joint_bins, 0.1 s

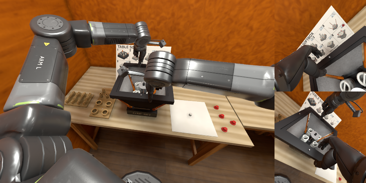R joints 104 -2 -89 99 -115 83 -98, 392 164 1048, 0 -1 -100, 93 38 0, 50, tips 15 14 125, 24 79 125, 6 79 125, -10 41 65, -21 39 59. L joints 118 42 -120 83 73 -70 62, 604 335 1049, -6 16 -99, -93 -36 0, 51, tips 15 -14 124, 23 -79 125, 7 -79 125, -10 -40 65, -21 -39 59. Torso joints 302. Base. Head 30 43. Camera 81 45 1395, 60 37 -71, 50 -86 -2

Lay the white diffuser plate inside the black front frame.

133 132 133 129 134 134 129 133 128 128 128 128 128 128 128 128 128 128 128 128 128 128 128 133 124 128 128 133 124 130 134 128 128 128 128 128 128 128 128 128 128 128 128 128 128 128 129 128 128 128 128 128
